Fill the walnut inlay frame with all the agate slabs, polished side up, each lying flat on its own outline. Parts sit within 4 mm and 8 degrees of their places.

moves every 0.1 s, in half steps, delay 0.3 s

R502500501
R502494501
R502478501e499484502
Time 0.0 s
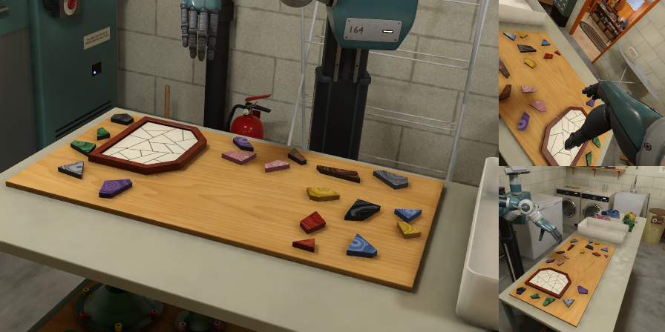C526 R489601602501600500503500400096t515488623i521606624m504606625r487607622l472604602e470538706

R504462501e499466502
R504452501e497458501
R504452501e497458501
R502460501e498458499
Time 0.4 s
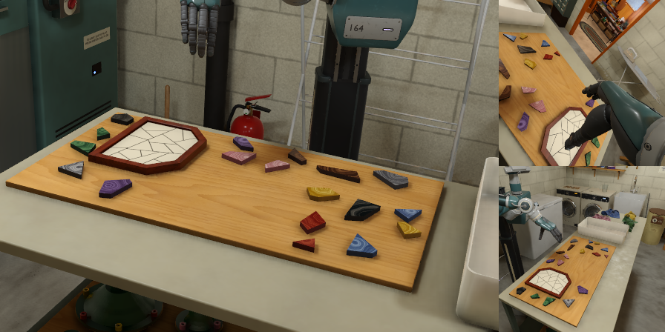C526 R489597602501600500503500400096t515488623i521606624m504606625r487607622l472604602e470535706

R502474501e499468497
hold
hold
hold
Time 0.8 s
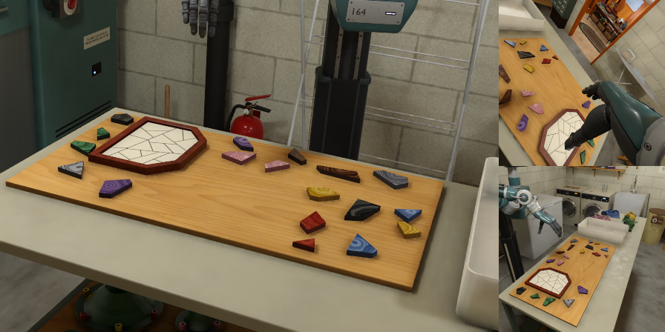C526 R489589602501600500503500400096t515488623i521606624m504606625r487607622l472604602e470526706

hold
hold
hold
Ri501500500r500494501l500499500
Ri502500500m501500500r500467498l502482507
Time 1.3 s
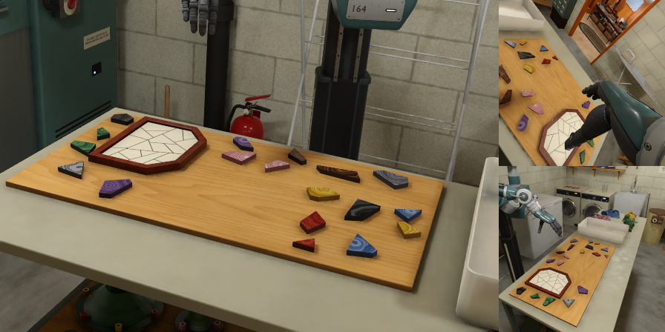C526 R489589602501600500503500400096t515488623i521606624m504606625r487607622l472604602e470525706

Rm502500500r502438474l505451500
Ri502500500m502500500r502444453l507437475
Rr503468451l505455455
Rl503483458
Rr500499490l500499479
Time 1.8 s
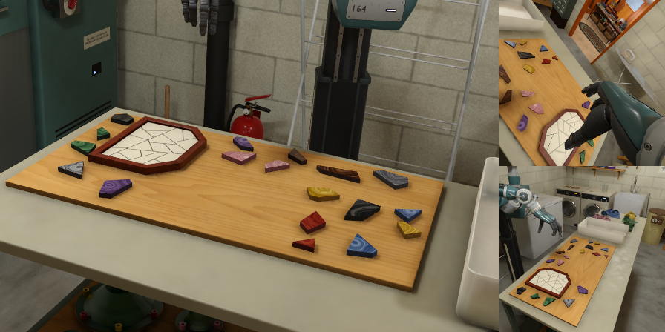C526 R489589602501600500503500400096t515488623i523605624m506606625r489547599l476556603e470525706

Rl501500496
R503500499r501500498l501500498
R499500496498502499500
R492498487494504498500r500500498e492514499
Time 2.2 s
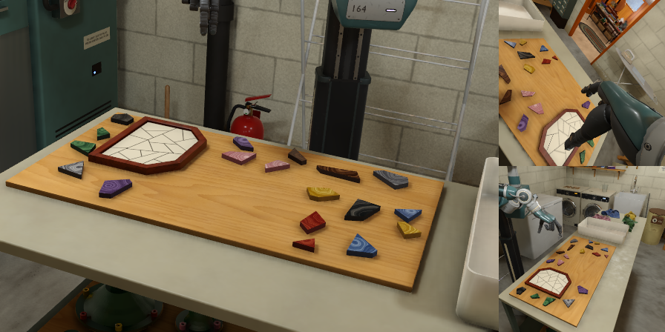C526 R489589602501600500503500400096t515488623i524605624m506606625r490540570l478538562e470525706

R485496476489508496500r500500498e486522497
R475496466485510495500l500500499e481530494
R468496456481512494500e477536488
R463496447478516490500r500501499e473544487
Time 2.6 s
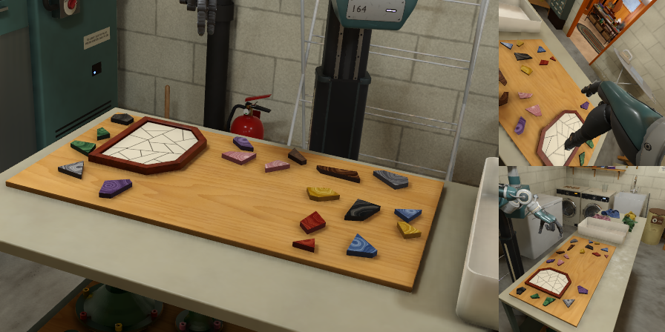C526 R487588599502600496500496400096t515488623i524605624m506606625r490540568l479539560e469528705

R459498440474518489500e472550482
R457500433470518488500e470558475
R455502426469516485500e470562471
R457504420468516483500e470564463
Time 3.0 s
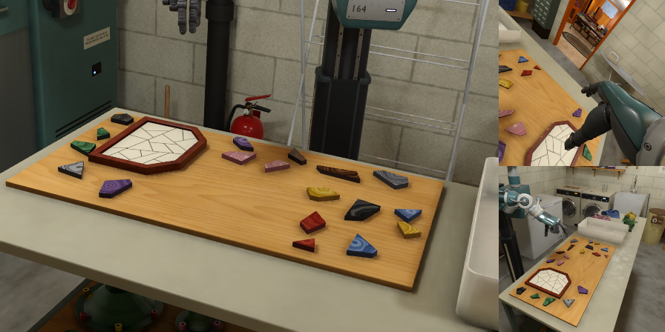C526 R479588588508598480488481403096t515488623i524605624m506606625r490540566l479539560e463536702

R463508416466514482500e473568455
R473512411465510484500e476570446
R485516406467506485500e480572434
R501520403468500483500e485568425
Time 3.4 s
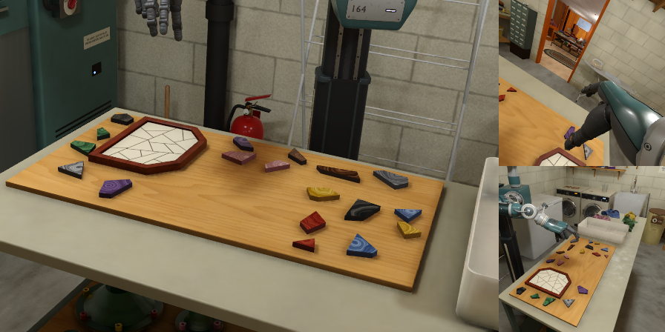C526 R469588570516589457474462412096t515488623i524605624m506606625r490540566l479539560e457550694

R522524404470494484500e491562419
R543528405473486487500
R563528405479480489500
R584530408482474492500
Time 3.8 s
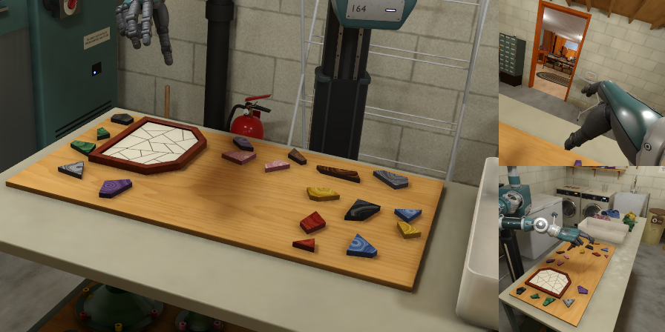C526 R469592548526574438467446422096t515488623i524605624m506606625r490540566l479539560e454564679

R605532415487468496500
R620534424492462499500
R634534433497458503500e540492387
R641544444505454510500e549522392
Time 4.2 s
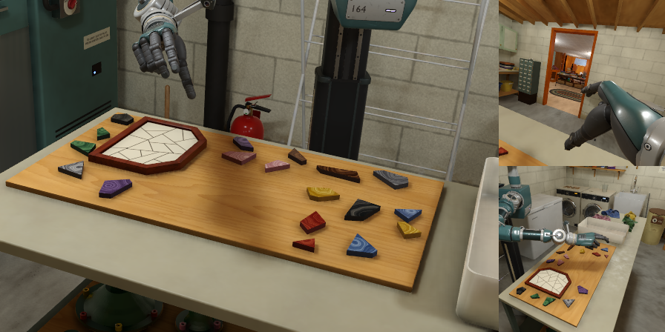C526 R486599529542564436478439424096t515488623i524605624m506606625r490540566l479539560e456575659

R634550458512456515500e553526406
R631552468518456521500e560506404
R625554474521460526500e565490406
R597546482521466532500e563480418
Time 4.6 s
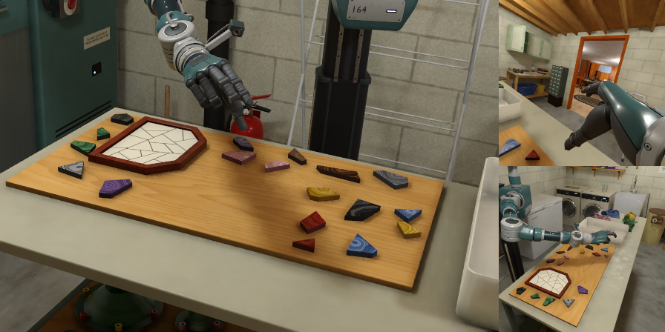C526 R513607517557567452505439421096t515488623i524605624m506606625r490540566l479539560e465576637

R576538487522472535500e565470427
R556532489521480537500e564466435
R542524489519486538500e563468443
R527520490516490539500e558474452
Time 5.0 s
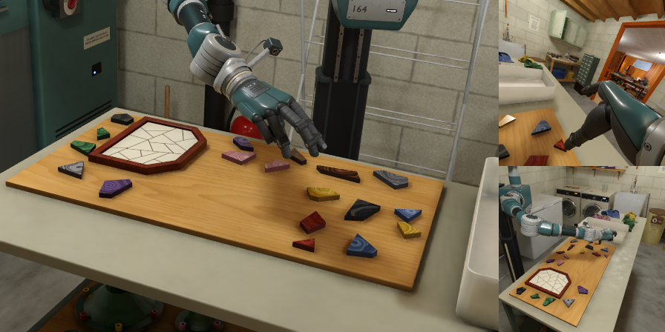C526 R535619513549584479538457418096t515488623i524605624m506606625r490540566l479539560e479572619

R515510488514494539500e555476462
R504502487511498535500
R500496487508502532500
R497490491506504527500
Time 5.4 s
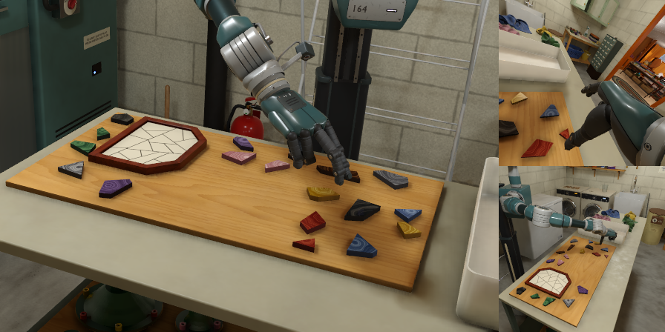C526 R540624510526597494553481418096t515488623i524605624m506606625r490540566l479539560e491565609

R496490492503504522500e531486483
R496492494502502518500e523500489
R497494497501502511500e516502491
hold
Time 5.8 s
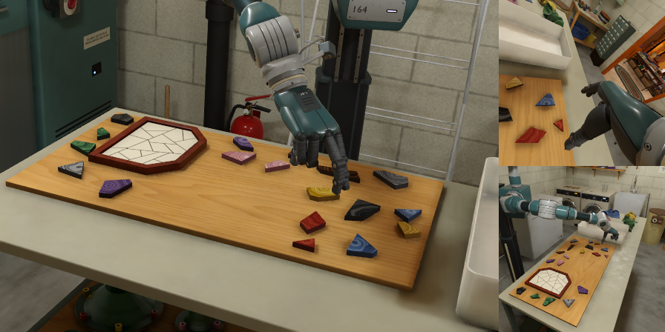C526 R538623508506600499554496416096t515488623i524605624m506606625r490540566l479539560e498559605

R503496503499500502500
hold
hold
hold
